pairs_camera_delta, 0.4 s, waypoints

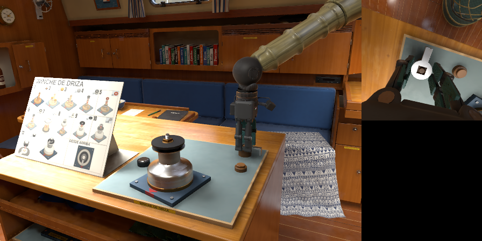R 211 72 951, 5 95 31, -43 30 -85, 46. Base. Camera 435, -5 -95 -32

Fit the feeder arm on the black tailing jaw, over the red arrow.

position x=-4 y=-17 z=-8 rotation rx=+0.1 ry=+0.0 rz=+0.0 grip=-8 | base forward=+0 left=+0 turn_left=+0.0
